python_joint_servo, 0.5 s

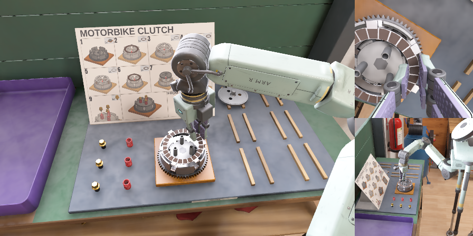R joints 47 115 -73 113 -66 100 40, 631 87 104, 6 -11 -99, 49 -86 12, 13. Torso joints 579. Camera 225 178 590, 69 -7 -72, -10 -100 0
arm.servo_j([0.826, 2.008, -1.267, 1.969, -1.146, 1.738, 0.701])
arm.gripper.move(0.013)
torso.move(0.579)

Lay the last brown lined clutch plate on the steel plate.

arm.servo_j([0.826, 1.991, -1.293, 1.993, -1.169, 1.713, 0.711])
arm.gripper.move(0.024)
